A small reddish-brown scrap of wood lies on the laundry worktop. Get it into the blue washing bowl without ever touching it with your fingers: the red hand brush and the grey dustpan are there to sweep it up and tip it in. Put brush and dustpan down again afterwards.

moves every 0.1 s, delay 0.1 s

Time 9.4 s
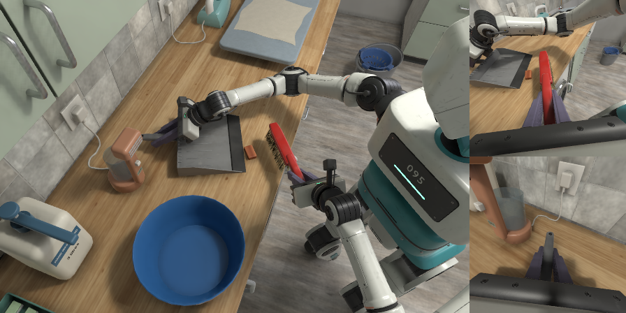C555 R436720414420559492490500599022e550697460 L545710380478564573596500529022e587686261

R517500485500491499500 L495500533
R516499486500491499500 L495500532
R515499487500492499500 L496500528
R512500490500494499500 L497500522
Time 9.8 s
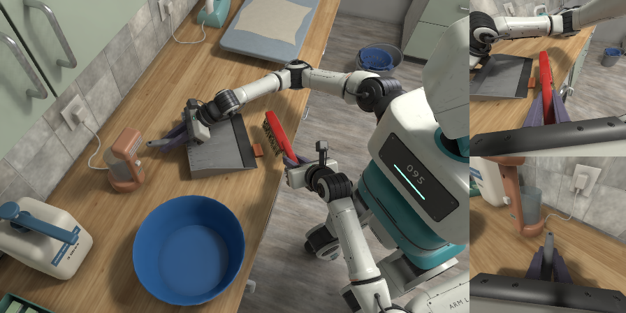C555 R443721408422559481477500597022e554694466 L543711394478564573596500529022e581686273

R507500495500497499500 L498499512
hold
hold
hold
L500508498
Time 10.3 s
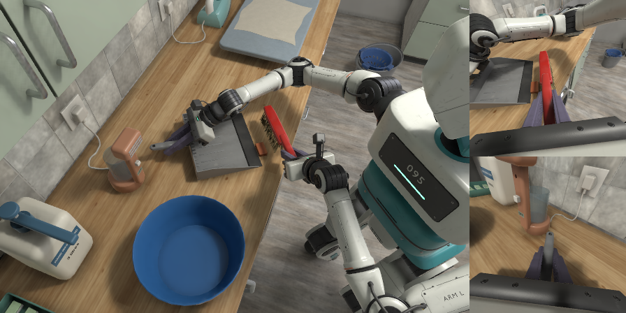C555 R445721406422559478473500596022e555693468 L542711398478564574596500529022e579686278

R500500499 L499516495
R500501499 L495519494
L490516495
R503500501 L483509495
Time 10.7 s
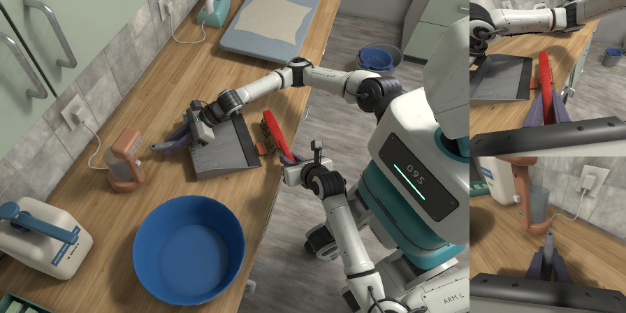C555 R445721406423559478473500596022e555693467 L541717396478564574596500529022e580689277

R506500501 L476502493
R508500502 L474497492
R508500502 L474498492
R510500502 L472499492
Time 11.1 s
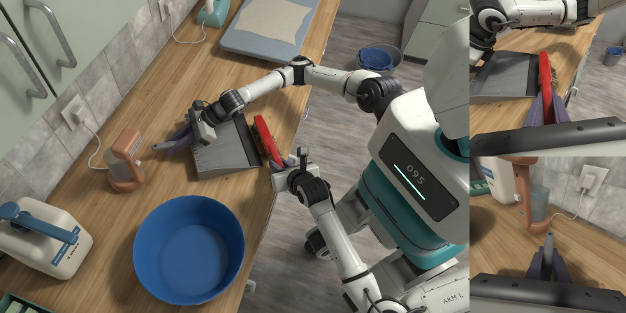C555 R447721407422559478473500596022e556692469 L532719394479564574596499527022e580689278

R511501502 L471500491
R511502502 L472501491
R508499502 L477500493
R506500501 L484495495499499501500
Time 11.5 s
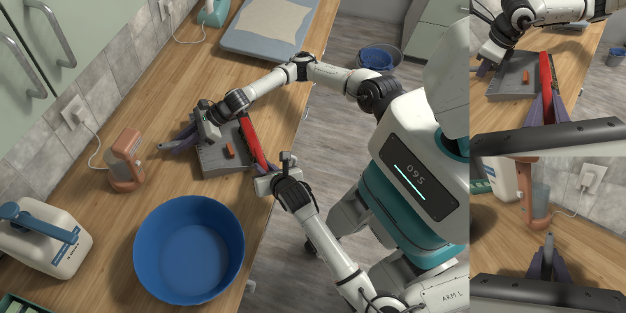C555 R450721408423559478473500596022e559690471 L521718391479563575596499528022e579688280

R504499500 L490489497
R502499501 L500481501
L509479503
L515482504
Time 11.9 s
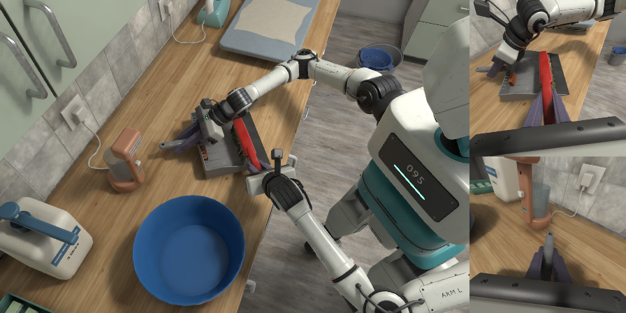C555 R452721408423560478473500596022e560689473 L517714389478564573596500529022e577684281

L515489504
L509494502
hold
L501499500
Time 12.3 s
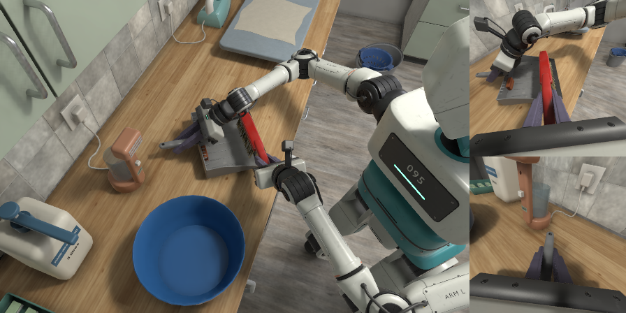C555 R452721408423560478473500596022e560689473 L522709391477564573596500529022e577682280

hold
R500499500500499500500 L501499499
R500496499500498499500 L506495492501498500500
R500493498500496499500 L513491484501495500500
